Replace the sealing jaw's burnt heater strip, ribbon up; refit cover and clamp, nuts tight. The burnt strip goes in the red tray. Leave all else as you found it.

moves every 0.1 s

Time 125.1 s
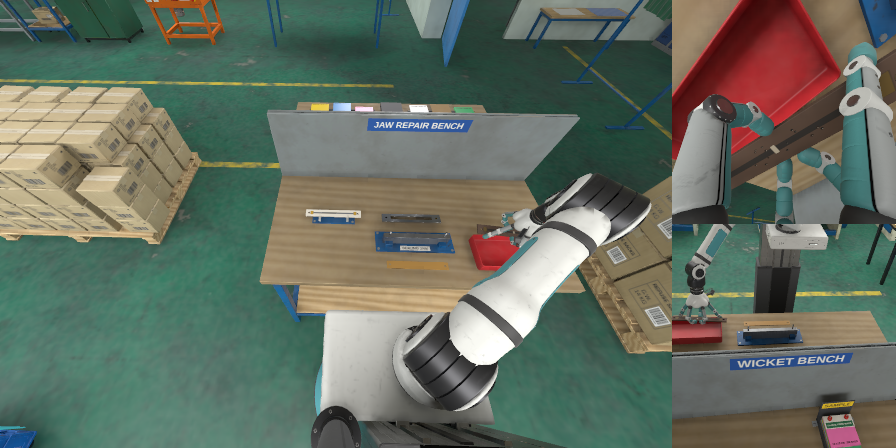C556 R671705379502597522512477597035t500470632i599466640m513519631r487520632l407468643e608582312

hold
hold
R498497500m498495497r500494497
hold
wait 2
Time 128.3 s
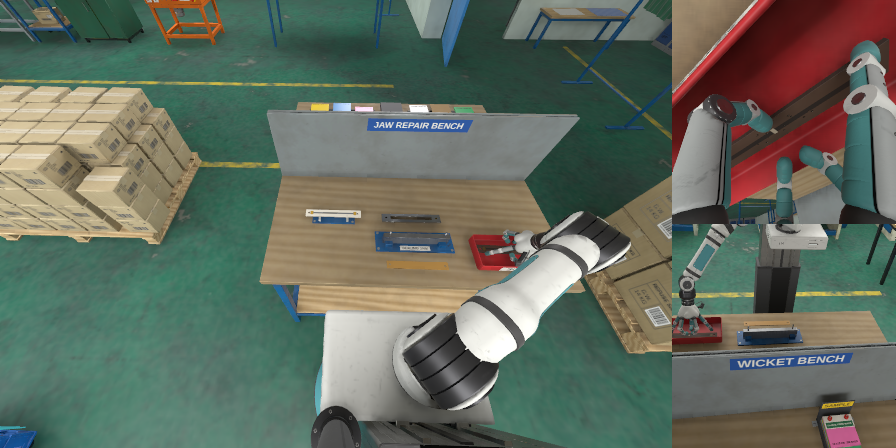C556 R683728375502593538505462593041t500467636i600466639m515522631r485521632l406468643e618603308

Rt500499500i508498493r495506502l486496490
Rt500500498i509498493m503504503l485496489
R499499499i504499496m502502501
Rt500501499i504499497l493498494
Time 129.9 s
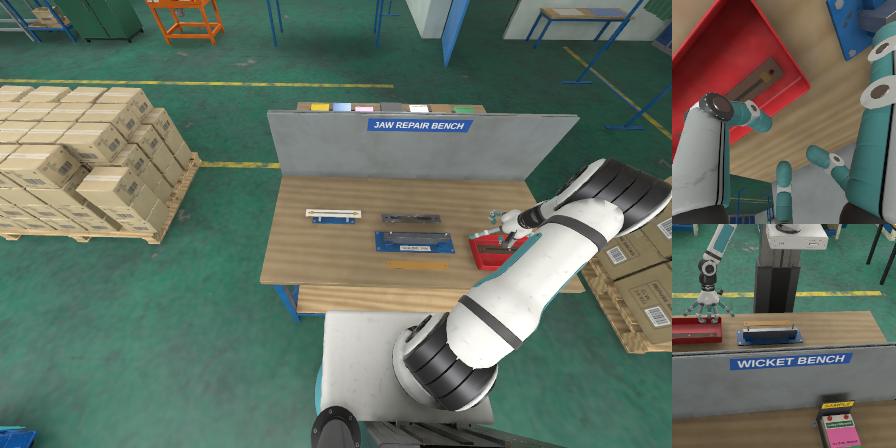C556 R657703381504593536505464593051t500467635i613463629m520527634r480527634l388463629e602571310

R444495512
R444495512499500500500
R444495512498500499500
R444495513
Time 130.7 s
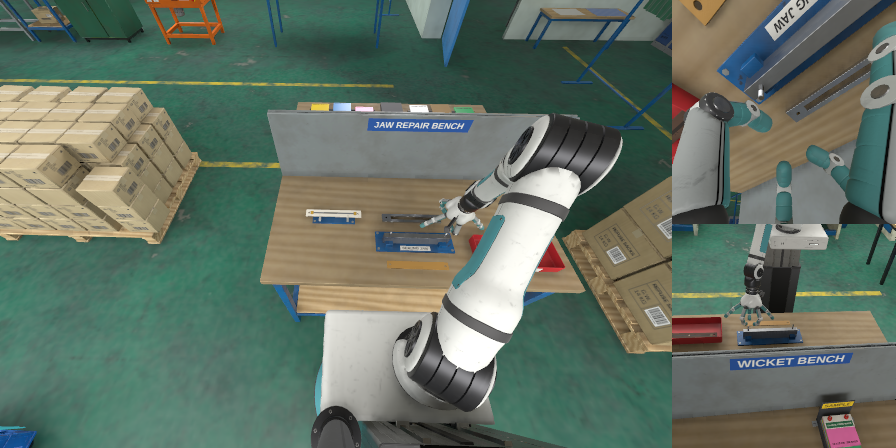C556 R609700392507595531505469595051t500467635i613463629m520527634r480527634l388463629e577558318

R444497513498500500500
R445498512497500500500
R444499513497501501500
R445500513497501501500
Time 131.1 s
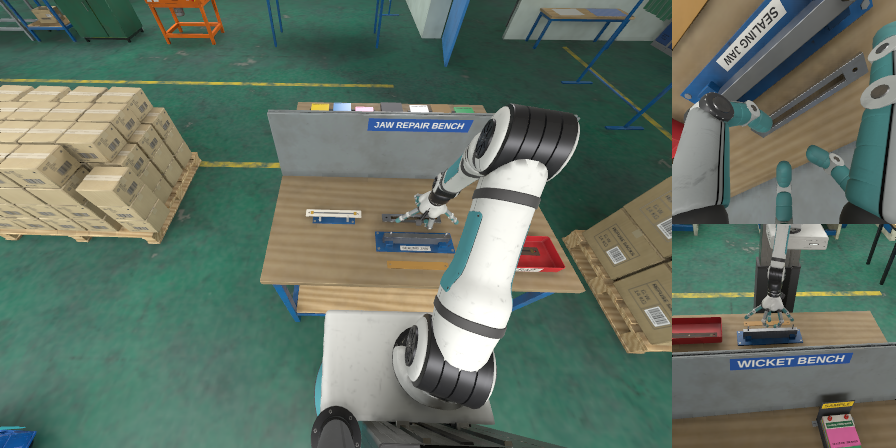C556 R586699397507596527505473596051t500467635i613463629m520527634r480527634l388463629e564557322

R445501513496500501500
R445501513496500501500
R445502513496501502500
R445502513496500502500
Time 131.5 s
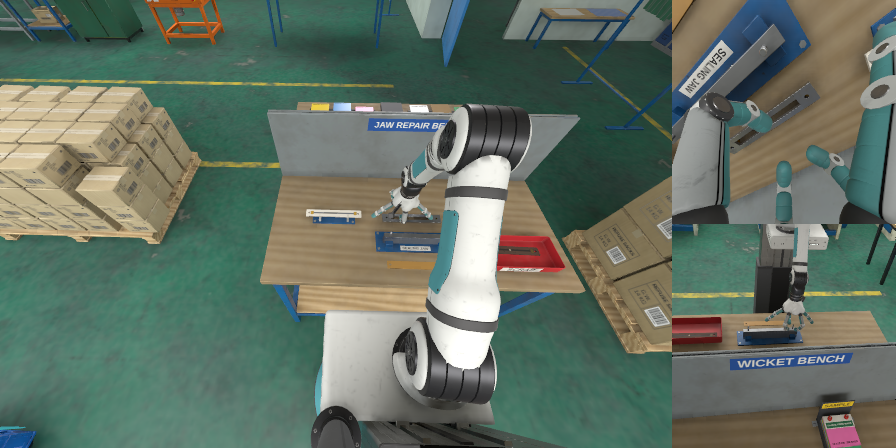C556 R562700403507598521506479598051t500467635i613463629m520527634r480527634l388463629e552559326

R446503513496500502500
R446504513495500502500
R446504513495500502500
R445503513495500502500
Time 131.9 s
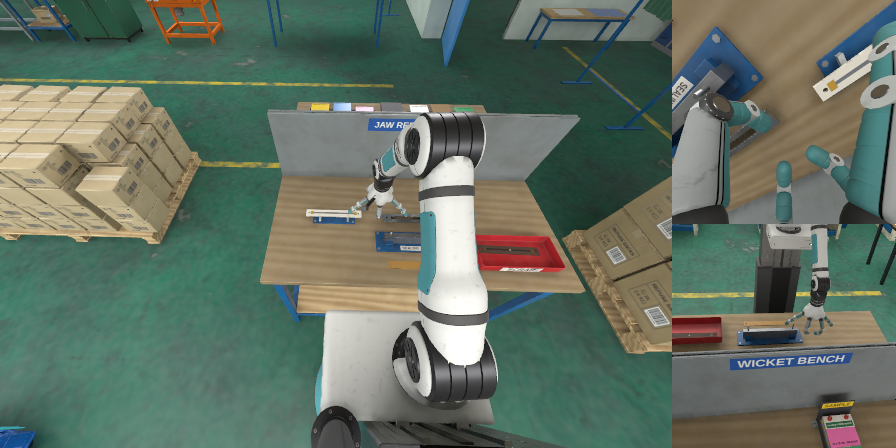C556 R538702408505599514506486599051t500467635i613463629m520527634r480527634l388463629e541565330

R446503512496500503500
R446503513496500503500
R447504513495500502500
R447504513495500502500
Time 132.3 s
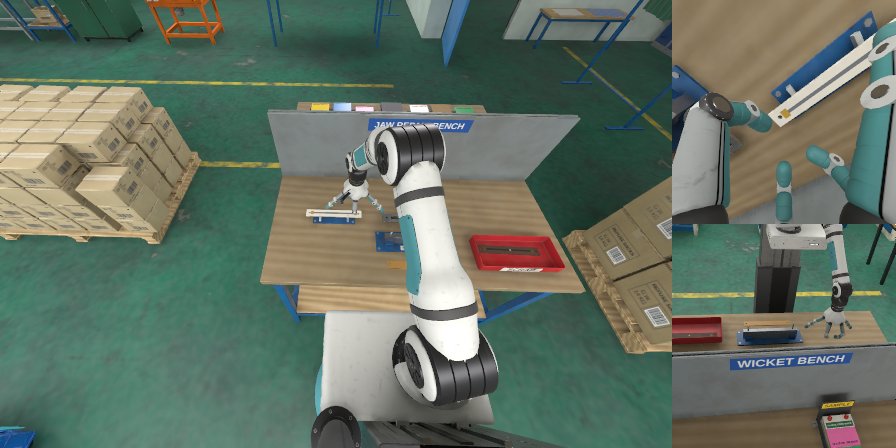C556 R515704413502600507507493600051t500467635i613463629m520527634r480527634l388463629e530574334

R451503511496500502500
R458502509497500502500
R468501507498500502500
R480501504498500501500
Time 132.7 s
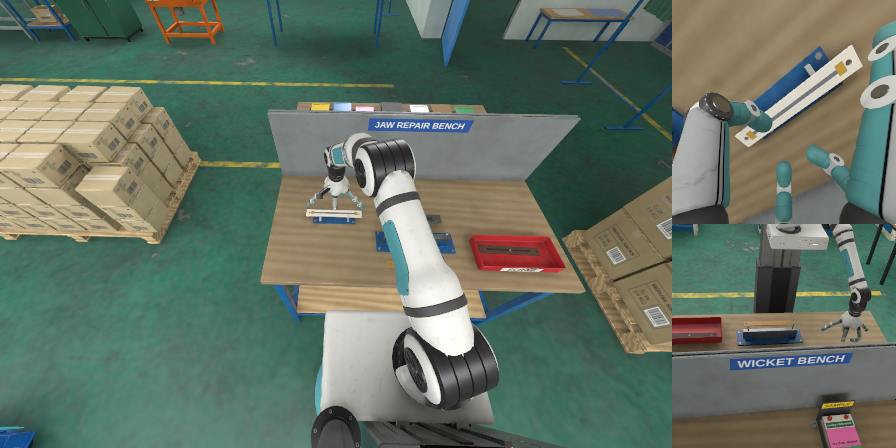C556 R496705417500600501507499600051t500467635i613463629m520527634r480527634l388463629e522584337

R490500502
R497499500
hold
hold
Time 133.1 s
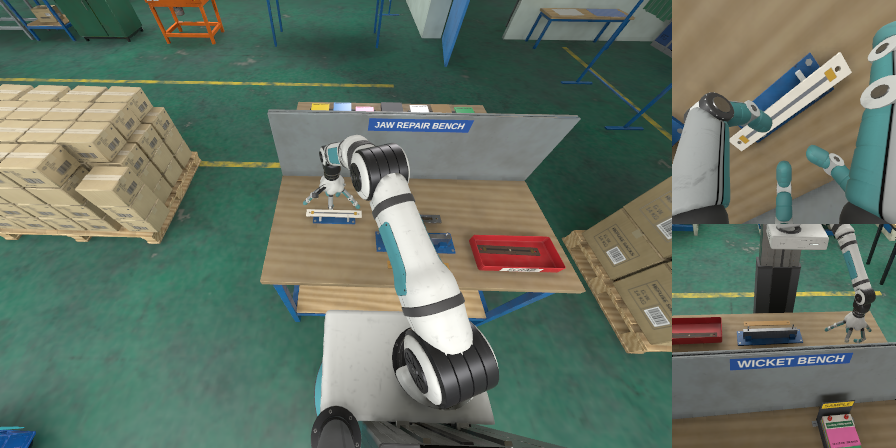C556 R493705418500600500507500600051t500467635i613463629m520527634r480527634l388463629e520586337

hold
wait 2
R503499499
hold
hold
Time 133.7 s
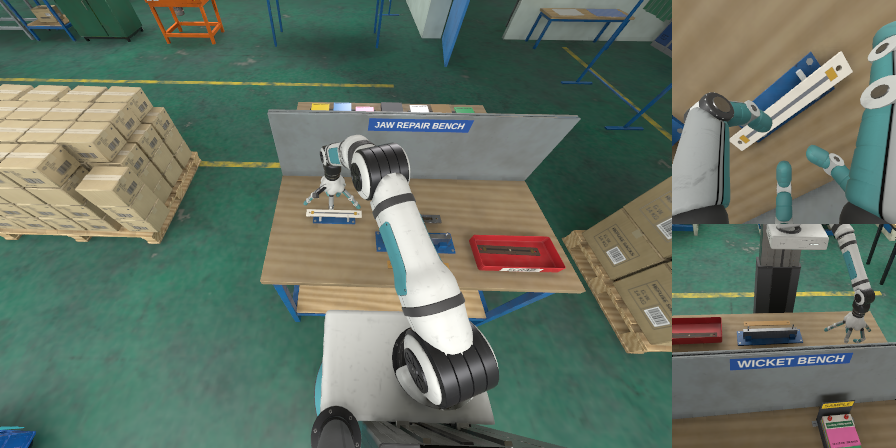C556 R494706418500600500507500600051t500467635i613463629m520527634r480527634l388463629e521586337

hold
R501505500
R502512500500499501500
R503521501500497500500
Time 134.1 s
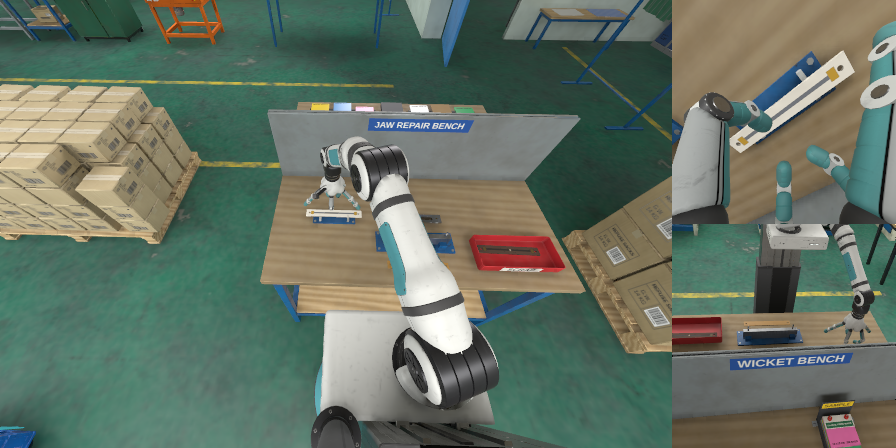C556 R494708418500600500507500600051t500467635i613463629m520527634r480527634l388463629e521588338

R503526502500496500500
R503531501500497500500
R503531501501498500500
R502526500
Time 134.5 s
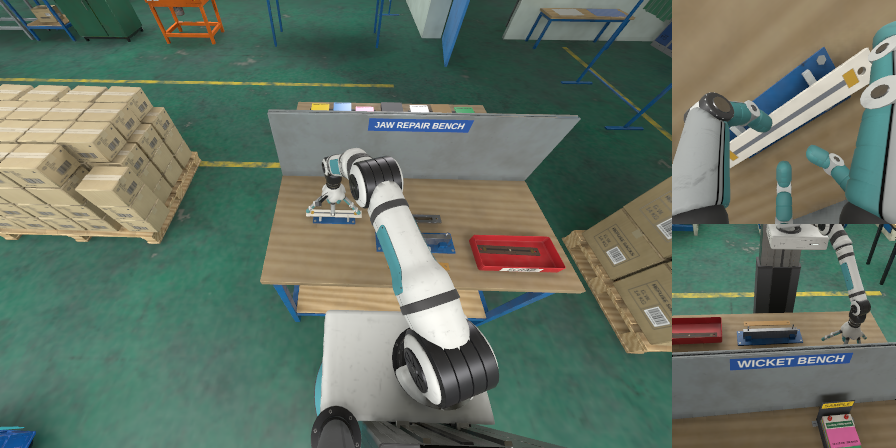C556 R495721419500600500502500600051t500467635i613463629m520527634r480527634l388463629e520598341

R501520499
R501515498
R501513499
R501511499
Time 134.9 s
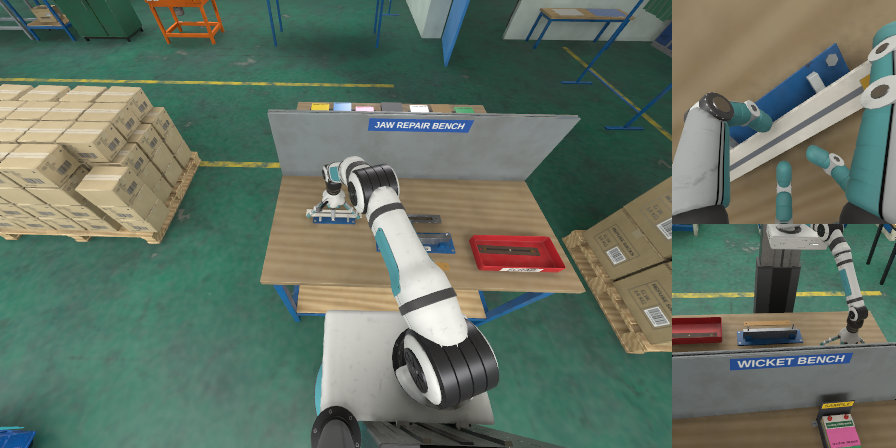C556 R495729419500600500502500600051t500467635i613463629m520527634r480527634l388463629e520604342

R501508499
R501504499
hold
hold
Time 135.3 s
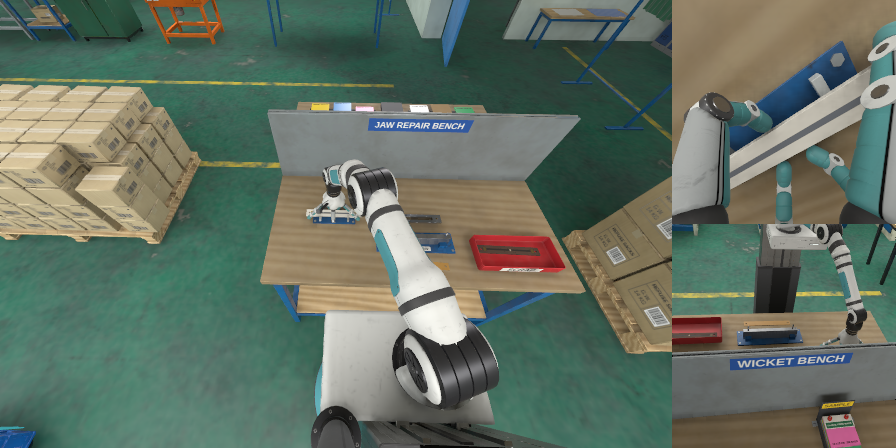C556 R495732419500600500502500600051t500467635i613463629m520527634r480527634l388463629e520606342

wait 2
Rt500502498m499498498r501498498
Rt500505498m497496498r503496498
Rm497496499
Rr503497499
Rm497496500r503496500
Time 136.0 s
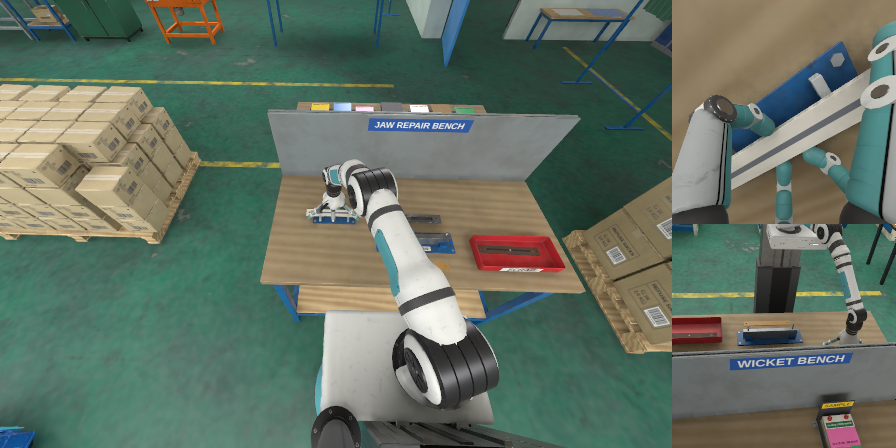C556 R495731419500600500502500600042t500471633i613463629m517523633r483524632l388463629e520606342

Rt500496501m497496500r503496500
Rt500497500m500499499r500499500
Rt500501498i498501502m499499498r500499498l502501502
Rt500505497i495502505m498497497r501498497l505502505
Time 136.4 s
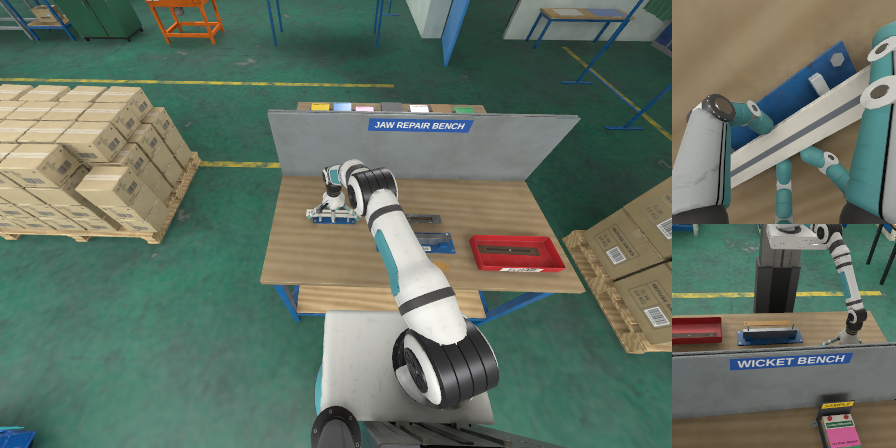C556 R495731419500600500502500600040t500469633i612464630m515521632r484521632l388464630e520606342

Rt500507496i494502505m496495497r503496497l506502505
Ri494502505r503496498l506502505
Ri494502505m498496498l506502505
Rt500506498i494502505m498495499r503495499l506502505
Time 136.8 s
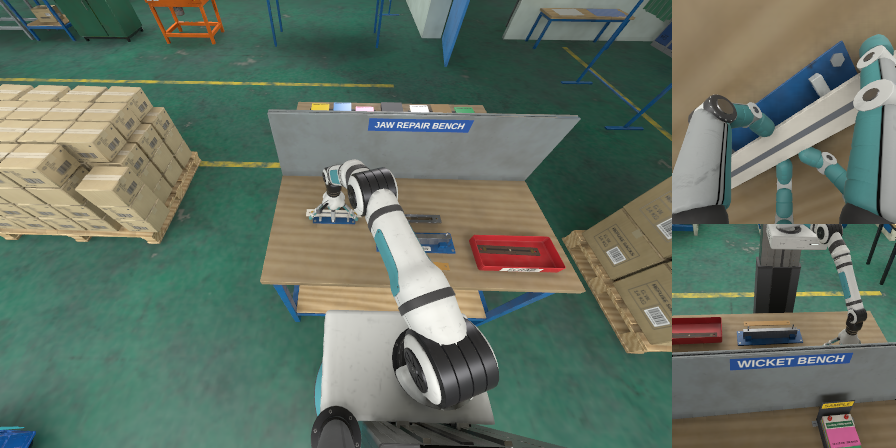C556 R495732419500600500502500600037t500471632i605466636m514520631r486521631l395466636e520606342

Ri494502504m498495498l506502504
Ri494502504l506502504
R501498498t500506497i494502504l505502503
R501493499i493502504r502496497l506502504
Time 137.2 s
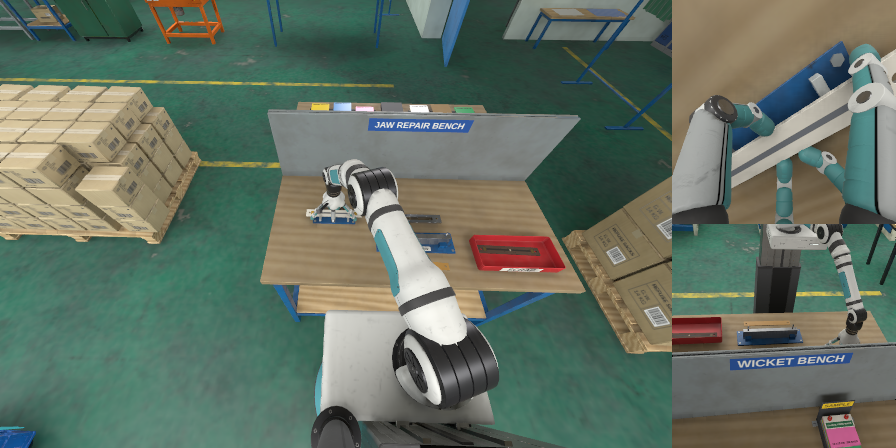C556 R495731419500600500502500600036t500471633i598468640m514520632r486520632l402468640e520606342

R501487499
R502480499
R505475497i495503503
R512467494
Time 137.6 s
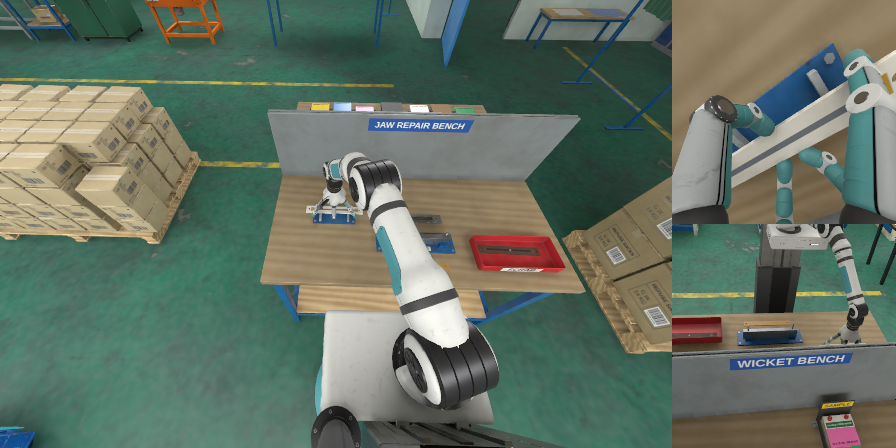C556 R496723419500600501502499600036t500471633i594468643m514520632r486520632l405468643e521600341

R522463490
R534465486
R544472482
R550479479
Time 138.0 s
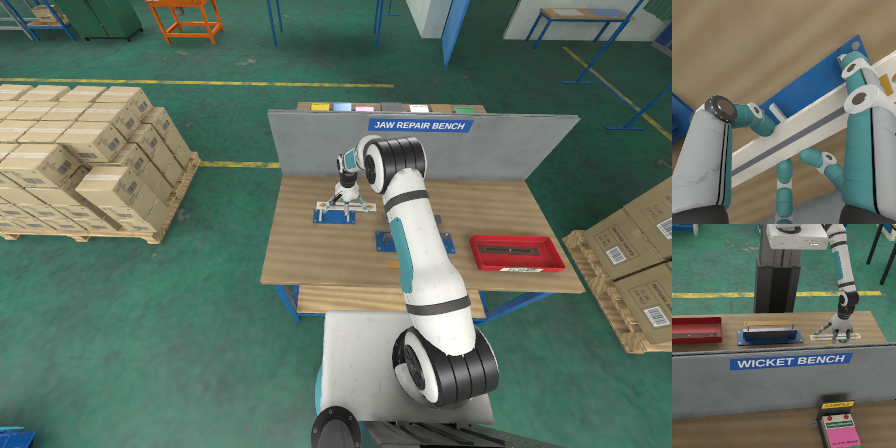C556 R511710413500600501502499600036t500471633i593469643m514520632r486520632l405468643e527582338

R552486478499500500500
R552491478
R553495478
R553497478
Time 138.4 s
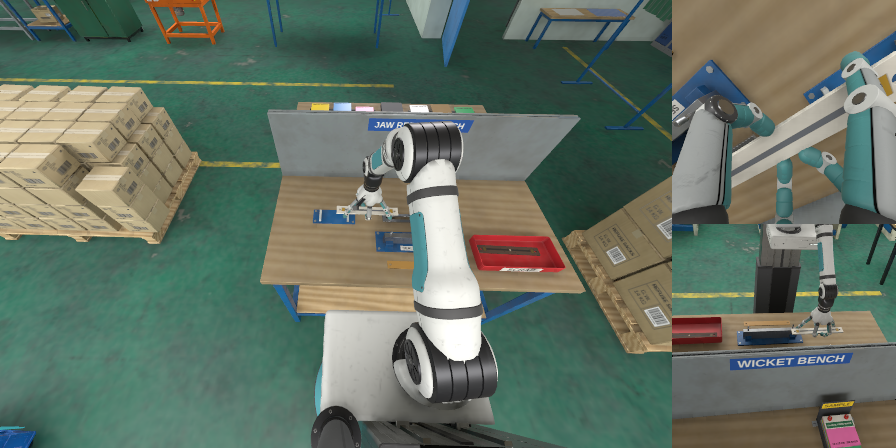C556 R533707404500600500502500600036t500471633i593469644m514520632r486520632l405468643e539571334

R553498478
R553499478
R554499477
R554499477
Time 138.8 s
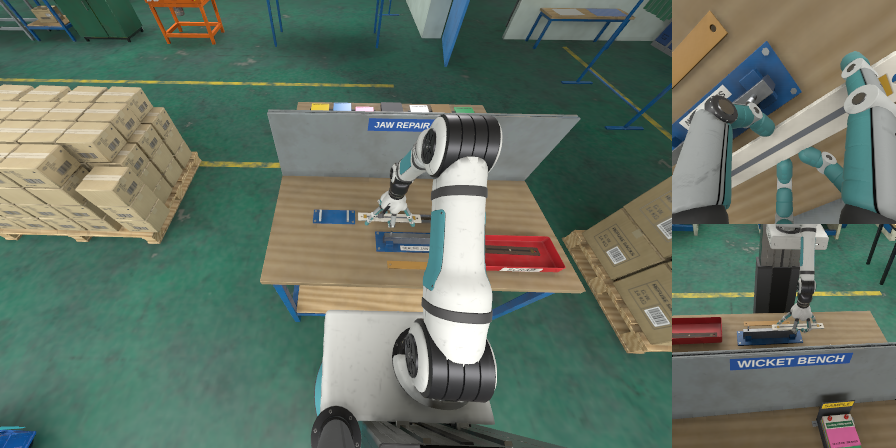C556 R556707396500600500502500600036t500471633i592469644m514520632r486520632l405468643e550566331

R553499478
R552499478500500500500
R550500479i497502501m499494497r501495498
R543503482
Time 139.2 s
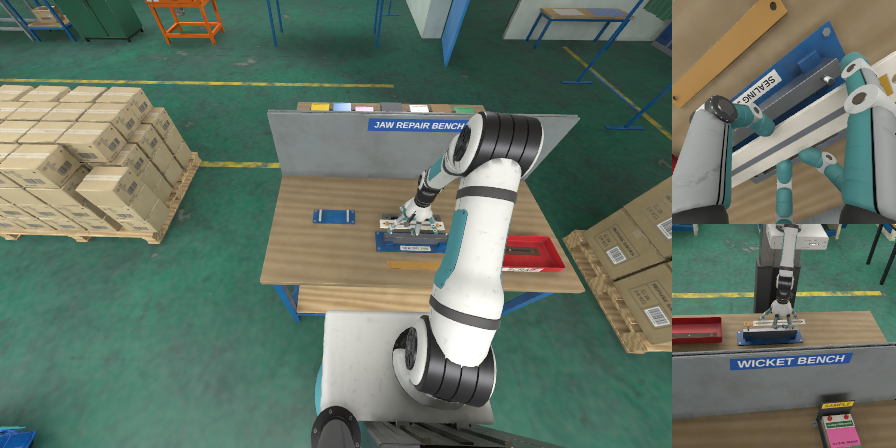C556 R577707387499600500502500600036t500471633i592469644m514520632r486520632l405468643e562563328

R533506486
R519509491
R508510496
R501507498
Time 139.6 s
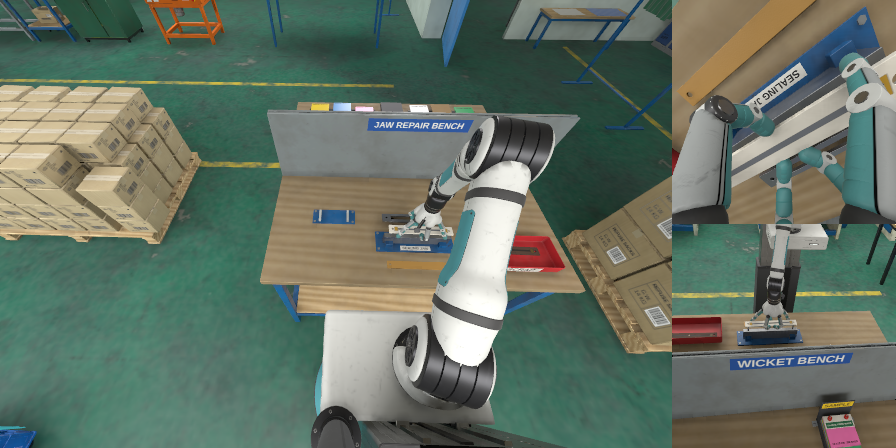C556 R584712384499600500502500600036t500471633i591469644m514520632r485520632l405468643e567565328

hold
hold
hold
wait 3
R499499500
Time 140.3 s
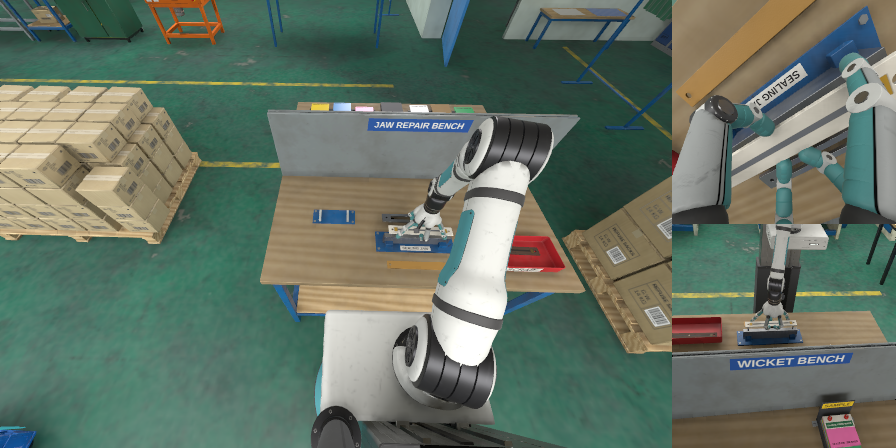C556 R584712384500600500502500600036t500471633i591469644m514520632r485520632l405468643e567566328

hold
R500499499
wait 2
R500500499
R500502499501499499500
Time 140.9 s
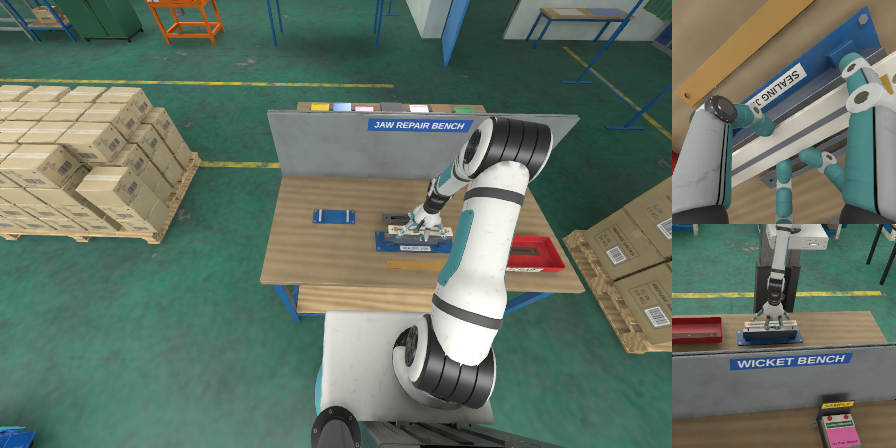C556 R584712385500600500502500600036t500471633i591469644m514520632r485520632l405468643e567566328

R500504499
R500505499
R500505499
R500505499
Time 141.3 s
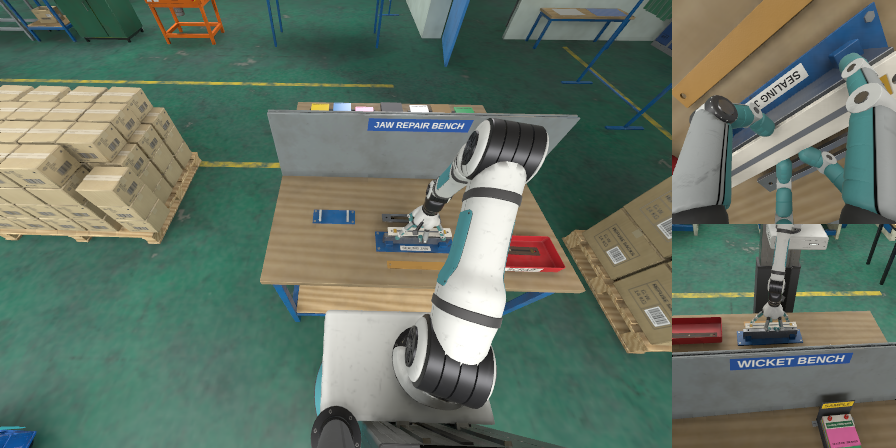C556 R584715385501600501501499600036t500471633i591469644m514520632r485520632l405468643e567567329

R500504499
R501504499
R501504499
R500505499
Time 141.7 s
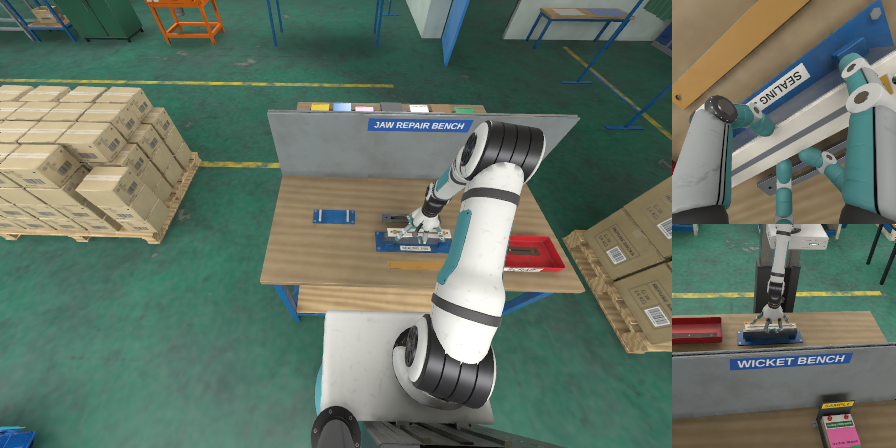C556 R584717385501600501501499600036t500471633i591469644m514520632r485520632l405468643e568569330

R500505499
R500505499
R500504499
R500504499
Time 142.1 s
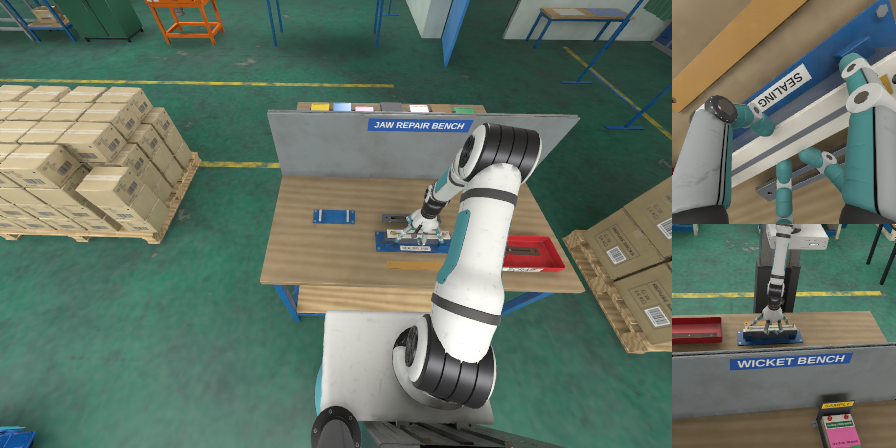C556 R584719384501600501501499600036t500471633i591469644m514520632r485520632l405468643e568571331

R500505499
R500505499
R500503499
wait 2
R500499499
hold
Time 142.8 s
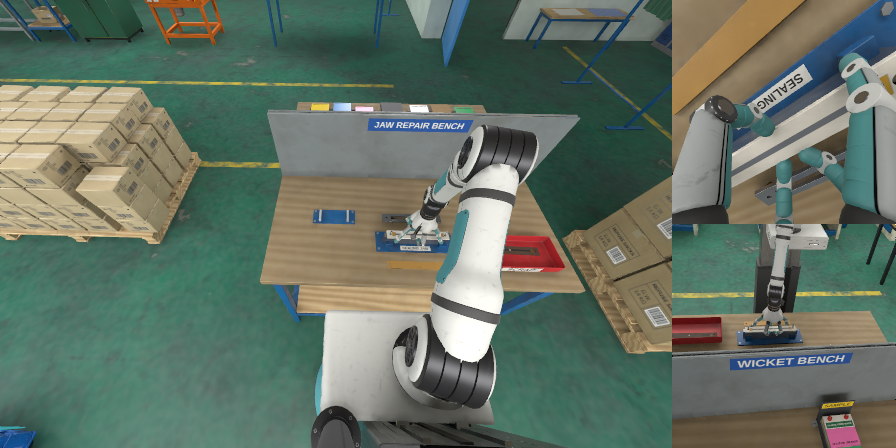C556 R584721385501600501501499600036t500471632i591469644m514520632r485520632l405468643e568572332

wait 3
Rt500505498m499493497r502494497
hold
hold
Rt500504498m499495498r501496498l501501500
Rt500501499i500501500m500499499r500499499l500501500
Rt500499500i500501500m500501500r500501500l499500500
Ri500501500r500501500l501500501
Rt500499500i500501500m501500500r499501500l501500500
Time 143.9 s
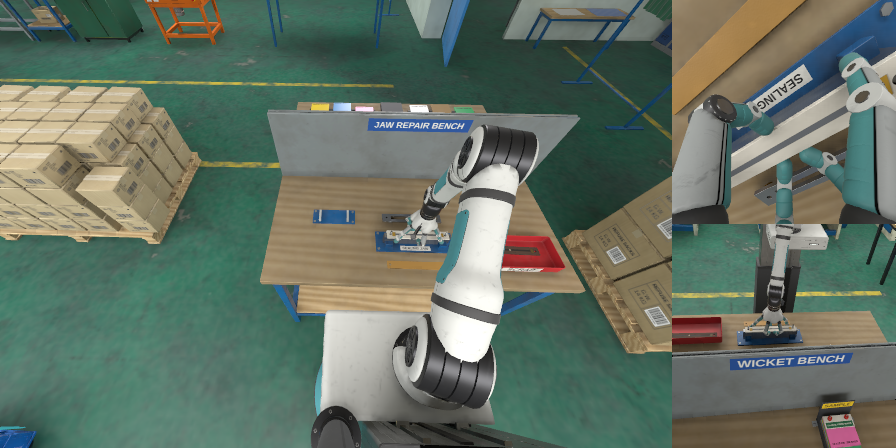C556 R584721385501600501501499600039t500470633i591469643m514522632r485522632l404467642e568572332

Rt500499500i500500501m501500500
Rt500496501i500500501m503502500r497502500
Rt500495503i507498496m506506502r495506502l493499496
Rt500497502i513497492m506507502r496505502l489499493
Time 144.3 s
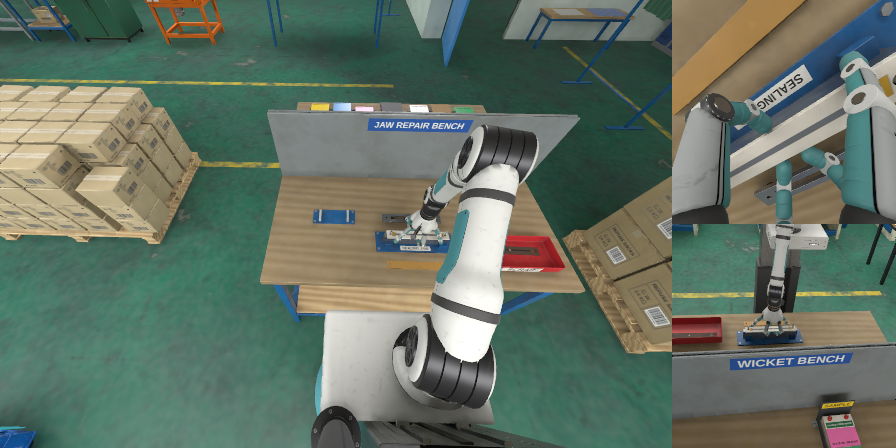C556 R584721384500600501501499600046t500466634i593468643m517524633r483524633l404467642e568572332

Rt500500501i516497490m503504502l486497491
Ri513497491r499501501l489497491
Ri509498493l492497493
R500498499l495499496
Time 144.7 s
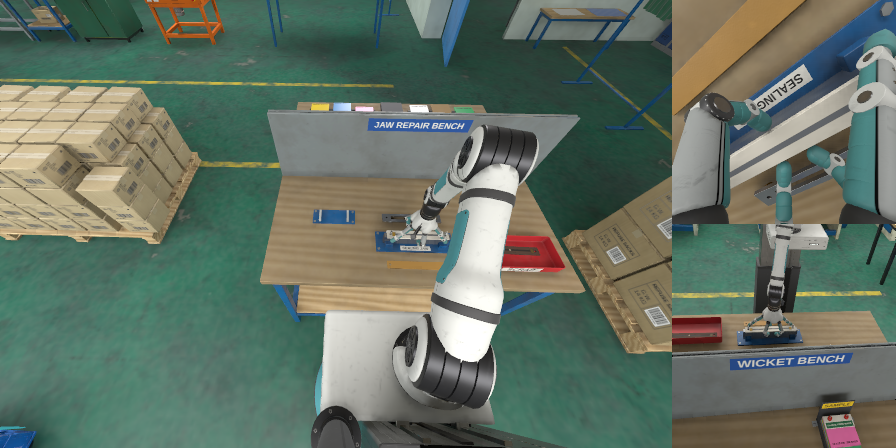C556 R584721385501600501501499600052t500466635i609465633m520528635r480527634l391464632e568572332

R500493499i504499496
R501486499l499500499
R501477497
R500471491i503499497l500500499
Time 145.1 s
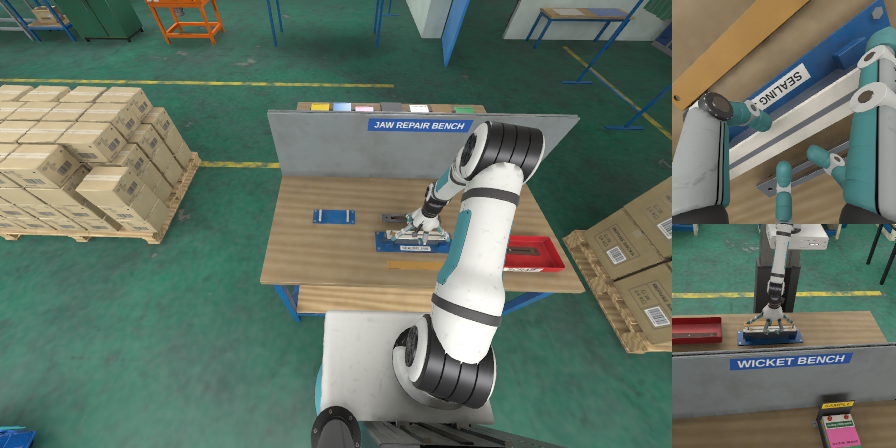C556 R584716384501600501501499600052t500466635i610464632m520528635r480527635l389464631e568568329

R499470479l497499497
R499474467
R499482458l496499496
R499490454499501501500l496499496
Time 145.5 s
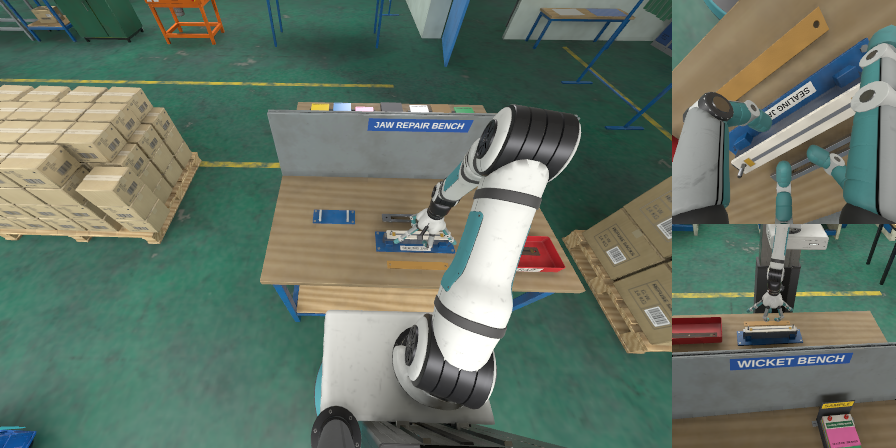C556 R584705372501600501501499600052t500466635i611464631m520528635r480527635l389464631e567556320

R500496458
R500500467l498499498
R500503477l498499498
R499505486l497499497
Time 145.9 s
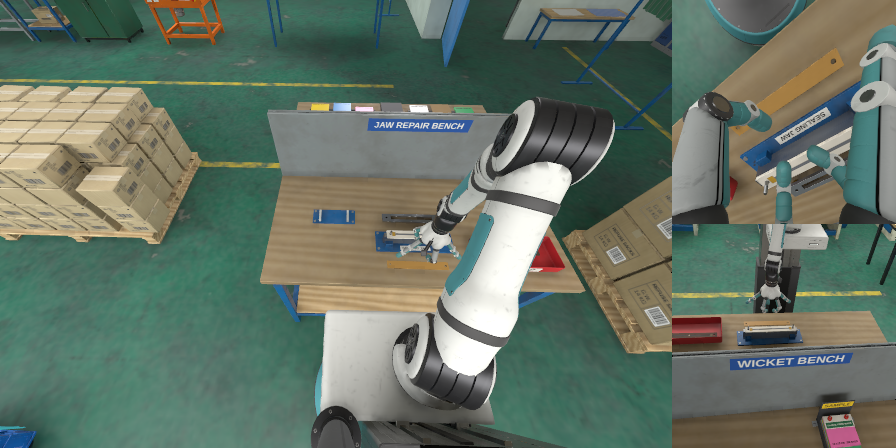C556 R584705358500600501502499600052t500466635i611464631m520528635r480527635l389464631e568551315

hold
R500501497
Rl498499498
hold
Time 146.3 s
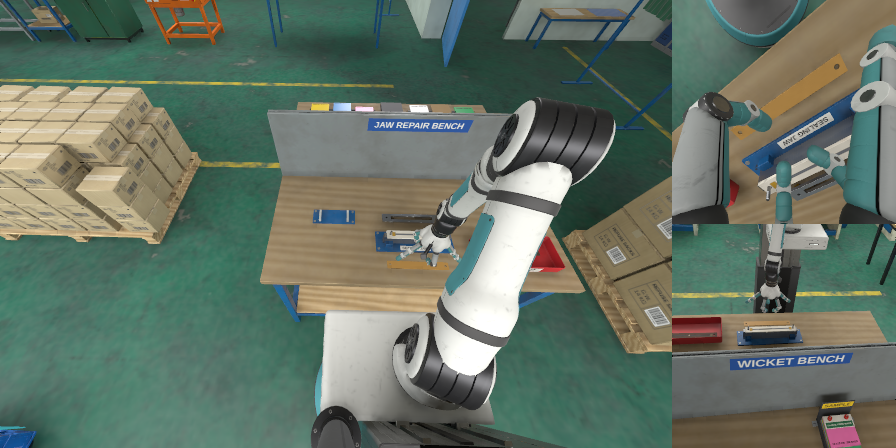C556 R584706356500600500502500600052t500466635i611464631m520528635r480527635l388464630e568552315

R500500499t500502498i501499498m498498498r501498498
R500506500i501500499m498498499r501498499l500500499
R500514500t500505497i499500501m497496498r503497498l503501502
R500524499t500501500i503499497m500499500r501500500l500500499
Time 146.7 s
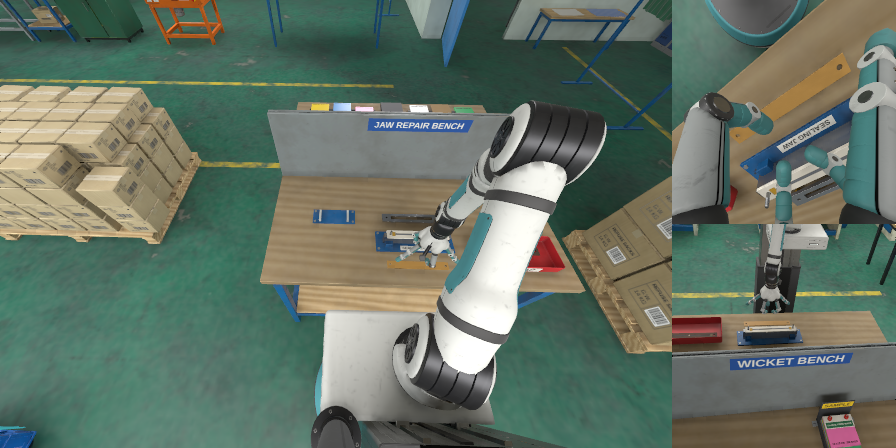C556 R584710357500600500502500600045t500470633i609464632m518525633r482525633l391465633e569554317

R501532499t500501500i502499498m499498499r501498499l499500499
R501536499t500499500i503499497m501501500r499500500l494498494
R500536499i503499497
R500530499r500501500
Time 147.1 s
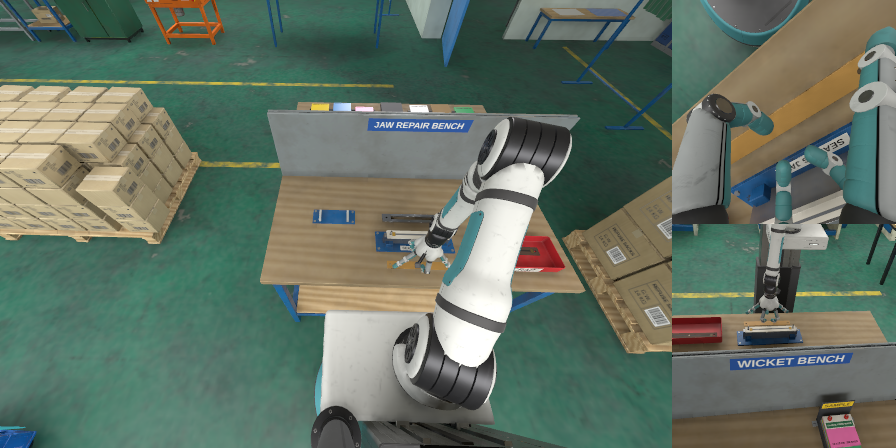C556 R584726357500600500502500600046t500469633i610464632m519525633r481525633l390464632e572565326

R500523498l496499496
R500517499i503499497
R500514499
R500512499
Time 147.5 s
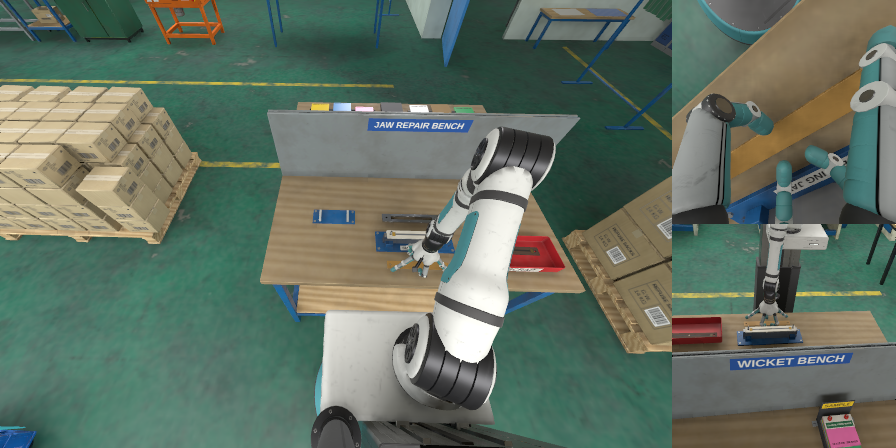C556 R584733357500600500502500600047t500469633i611464631m519526633r482525633l390465632e574572330

R500509499
R500504499
R500501499
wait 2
Rt500501500m499499500r501498500l497499497
Rt500503500m497496500r503496500
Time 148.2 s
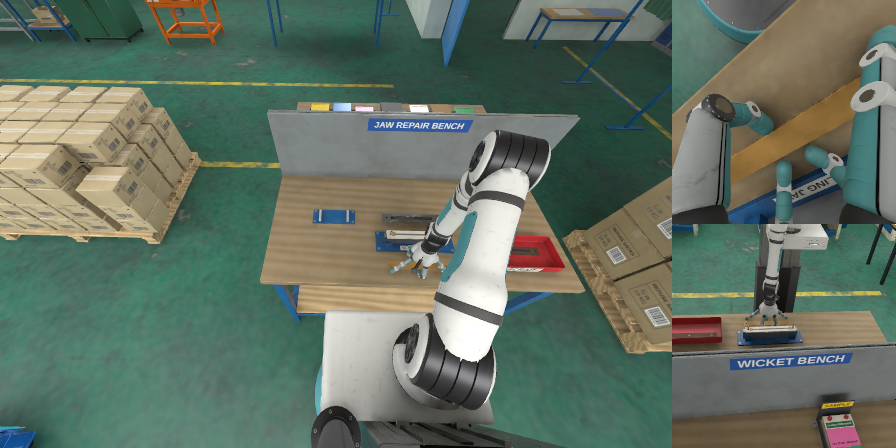C556 R584735357500600500502500600046t500469633i611464631m519526633r482525633l390465632e574574331

Rr503496500
Rm497496500r503496500
Rt500502500m497495500r503496500
Rt500505500m497496500r503496500
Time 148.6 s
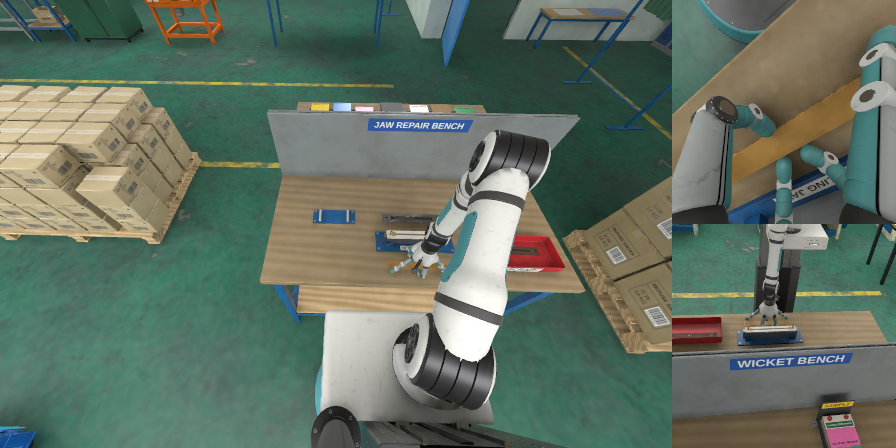C556 R584735357500600500502500600036t500472633i611464631m515521633r485520633l390465632e574574331

Rt500505500m497495500r503496500
Rt500501499m499499499r500499499
Rt500503498i501500499m498497497r502497497l498499498
Rt500505496i497501502m497495495r503495495l501500501
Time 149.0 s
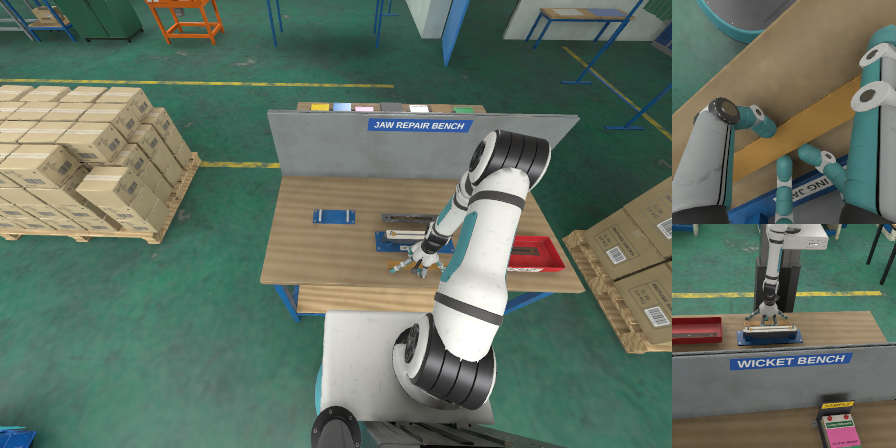C556 R584735357500600500502500600033t500473633i611464631m514520633r486520633l390465632e574574331

Rt500506496i494502505m496494496r503494496l504501504
R500500499i493502505m497494496l506502505
R500501499t500507497i495502504l507502505
Rt500507496i495501503r502494497l506502505
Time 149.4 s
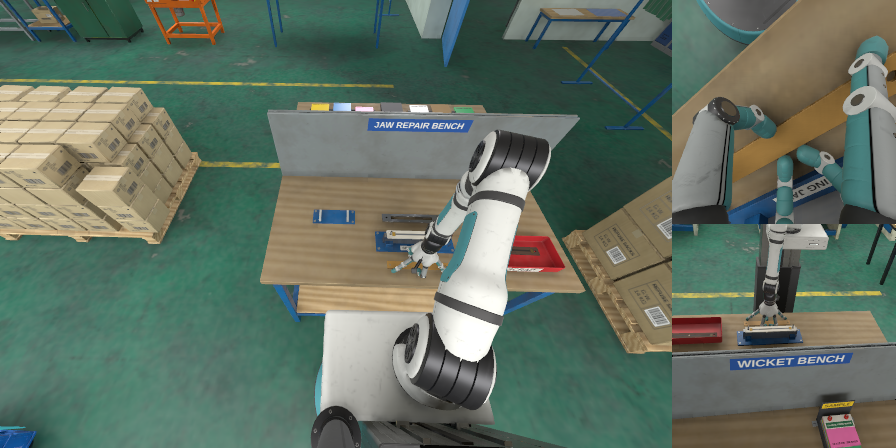C556 R584735357500600500502500600032t500473633i605466636m512519632r488519632l393465635e574574332

hold
hold
R501497500i496501503m499494497l506502505
R501493500
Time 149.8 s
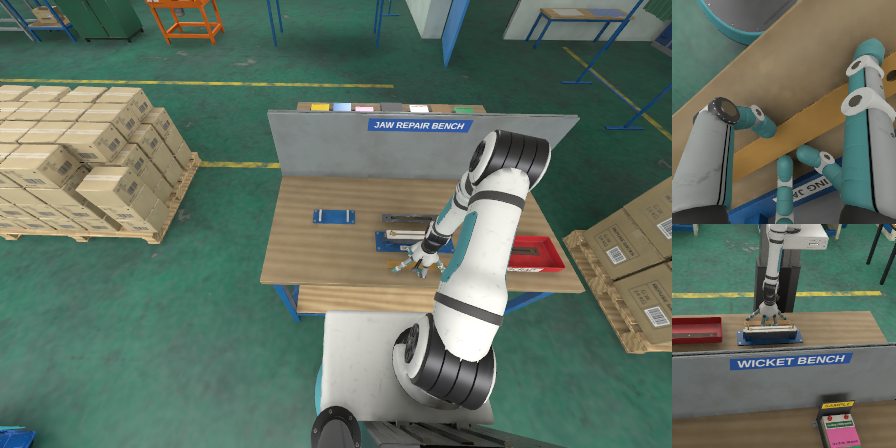C556 R584735357499600500502500600032t500473633i602467638m512519632r488519632l395466637e574574331

R501488499
R500483498r501493497
R500473499
R500464500
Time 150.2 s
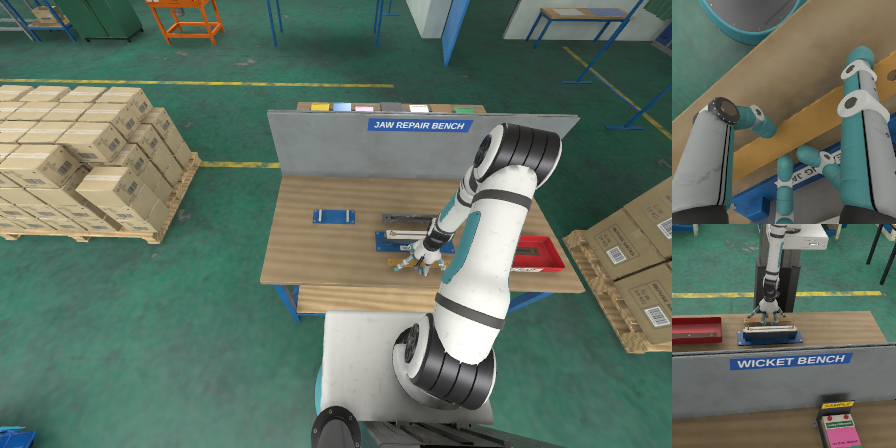C556 R584727356500600500502500600032t500473633i598468641m512519632r488519633l401468641e573568328

R500455502m500493497
R500452505
R501459517
R501472531
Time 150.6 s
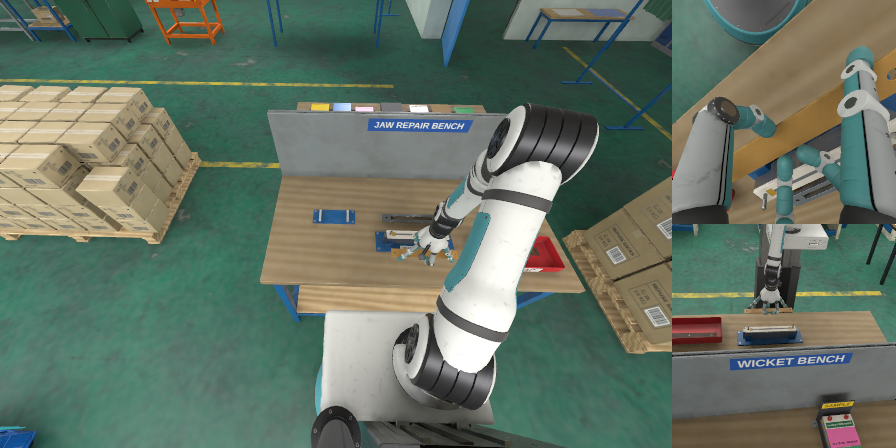C556 R584709360500600501502499600032t500473633i598468641m513519632r488519633l401468641e569555319

R502485544t500508495m501494498r499493497
R502495549
R501503544
R501508534500500500500
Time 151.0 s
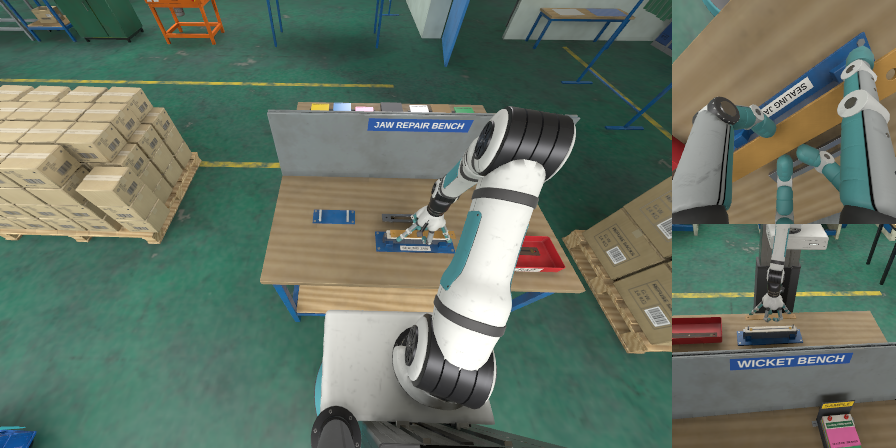C556 R584706379500600500502500600032t500473633i598468641m513518632r488519633l401468641e567560323

R501510519
R500510507
R500506500
hold
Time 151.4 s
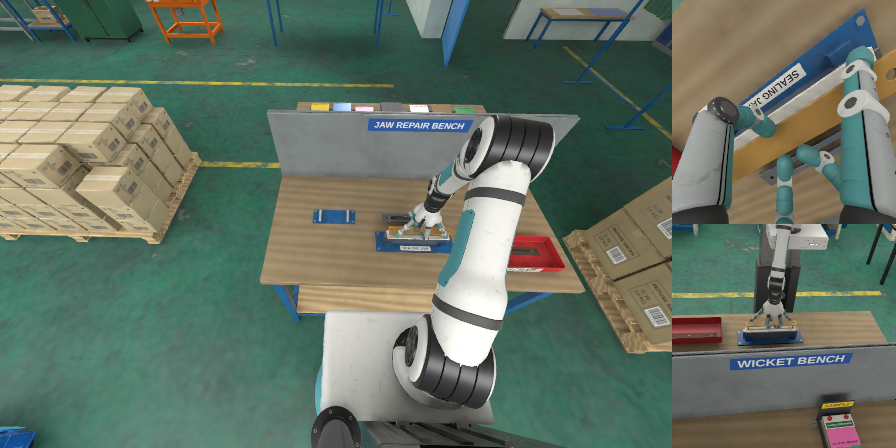C556 R584710384500600500502500600032t500473633i598468642m513518632r488519633l401468641e567565327

hold
hold
Rm502494498r498493497
R501501499
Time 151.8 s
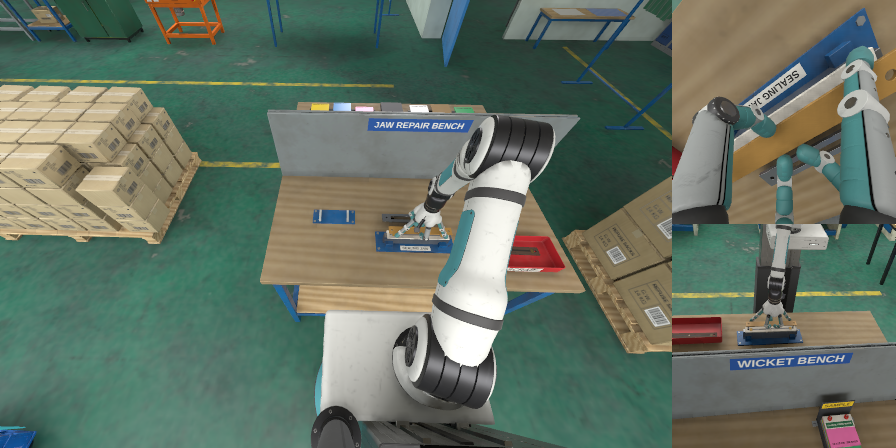C556 R584710384500600500502500600032t500473633i598468642m513518633r487518633l401468641e567565327

R501503499
R500505500
R500505500499500500500
R500505499
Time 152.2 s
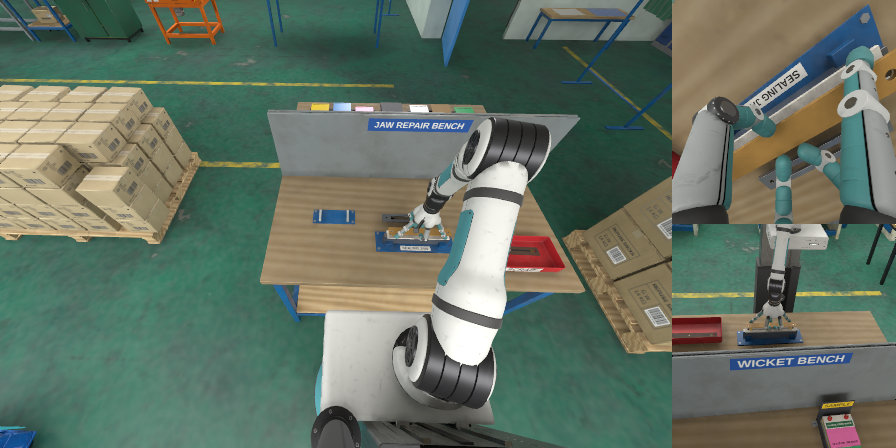C556 R584713385500600499502501600033t500473633i598468642m514518633r486518633l401468641e567566329

R500505498
R500504499
R500504499t500509494
R500505499
